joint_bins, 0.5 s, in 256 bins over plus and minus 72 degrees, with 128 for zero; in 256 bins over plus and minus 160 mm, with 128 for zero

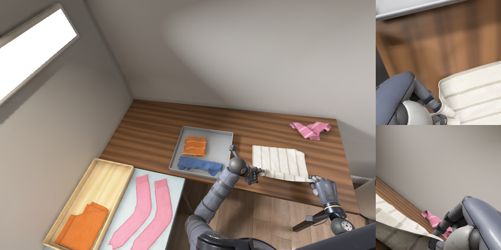R joints 6 52 -54 125 -53 -49 92, 474 -160 62, 70 13 -70, 69 13 72, 0, tips 16 40 124, 16 54 125, 7 45 63, -10 43 56, -22 42 51. L joints 16 19 -23 115 43 -94 152, 480 60 62, 38 -84 -39, 16 -35 92, 0, tips 13 -40 125, 17 -52 126, 6 -45 63, -10 -43 56, -22 -42 51. Torso joints 671. Base. Camera 54 213 972, 58 24 -78, 21 -97 -14

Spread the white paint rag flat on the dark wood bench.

119 129 124 129 114 124 136 0 128 128 128 128 128 128 128 128 128 128 128 128 128 128 128 120 129 123 137 118 124 137 0 128 128 128 128 128 128 128 128 128 128 128 128 128 128 128 127 128 128 128
